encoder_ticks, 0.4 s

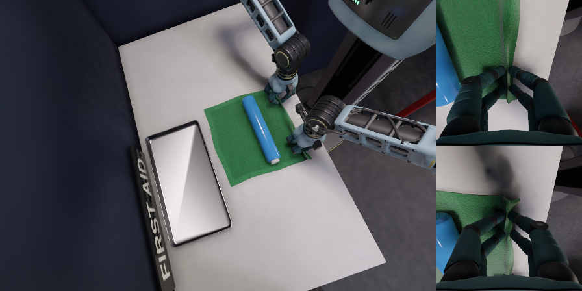R joints 103 20 -119 118 -91 63 112, 339 -32 18, 0 0 -100, -96 28 0, 4, tips 18 -15 132, 19 5 133, -19 7 133, -19 -15 132. L joints 104 43 -124 118 88 -64 57, 393 151 18, 0 0 -100, -96 28 0, 4, tips 19 6 132, 19 -14 132, -19 -12 132, -19 7 132. Torso joints 695. Base. Camera 677 222 716, -8 -31 -95, -83 55 -11
3215,2270,693,3387,1013,2759,3320,4,18,-15,132,19,5,133,-19,7,133,-19,-15,132,3234,2533,643,3396,3047,1316,2698,4,19,6,132,19,-14,132,-19,-12,132,-19,7,132,695,0,0,2048

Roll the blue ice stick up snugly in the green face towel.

3286,2298,736,3401,1055,2818,3293,0,18,19,111,19,-38,91,-19,-37,93,-19,32,95,3288,2555,693,3405,3077,1284,2684,0,19,-23,112,19,28,101,-19,29,100,-19,-32,99,695,0,0,2048
